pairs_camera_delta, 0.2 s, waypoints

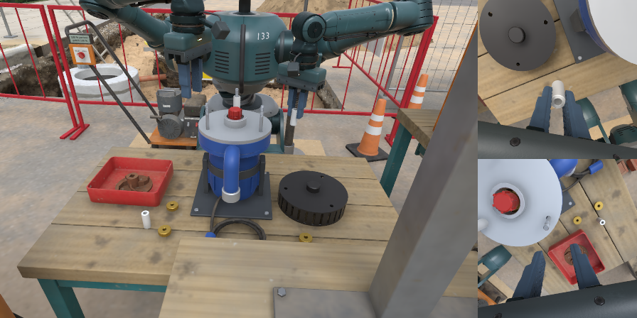R -104 -154 670, -3 84 54, -41 48 -78, 35. L 150 -124 803, -4 85 53, -78 -35 51, 16. Base. Camera 1260, 3 -85 -53

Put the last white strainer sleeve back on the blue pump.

R: position x=-37 y=+44 z=-15 rotation rx=-0.6 ry=+1.7 rz=+1.1 | L: position x=-12 y=-38 z=-42 rotation rx=-0.5 ry=+17.6 rz=+10.5 grip=-16 | base forward=+0 left=+0 turn_left=+0.0
